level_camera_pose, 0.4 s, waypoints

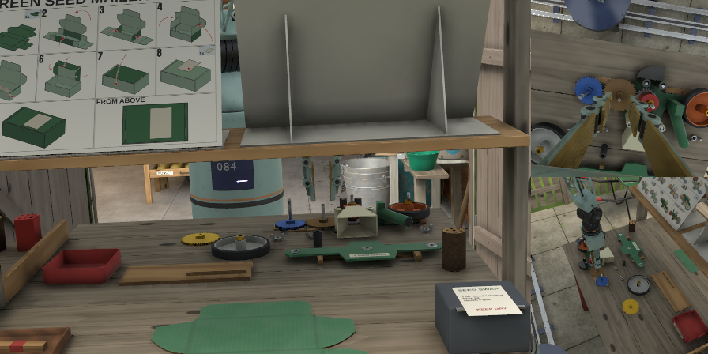R 114 422 1827, 0 100 0, 100 0 -2, 34. Camera 1363, -1 21 98, 100 5 0
R528606707500600500600500498034

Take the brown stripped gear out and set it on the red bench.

R528619707500600500600500498034
